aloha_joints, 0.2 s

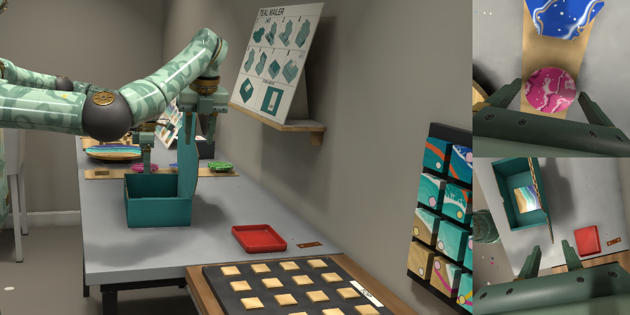R joints 92 27 -55 72 136 -140 10, 585 -177 237, 1 21 -98, 100 -5 0, 40. L joints 78 53 -76 81 110 -103 55, 545 367 31, 1 0 -100, -7 -100 0, 110. Torso joints 304. Base. Camera 293 -1300 468, 32 92 -23, 95 -31 7
[1.363, 0.917, -1.320, 1.409, 1.928, -1.804, 0.967, 1.00, 1.601, 0.473, -0.966, 1.257, 2.381, -2.445, 0.167, 0.37, 0.304, 0.000, 0.000, 0.000]

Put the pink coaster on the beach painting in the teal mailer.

[1.364, 0.919, -1.321, 1.412, 1.930, -1.806, 0.968, 0.77, 1.601, 0.473, -0.966, 1.258, 2.381, -2.445, 0.168, 0.37, 0.304, 0.000, 0.000, 0.000]
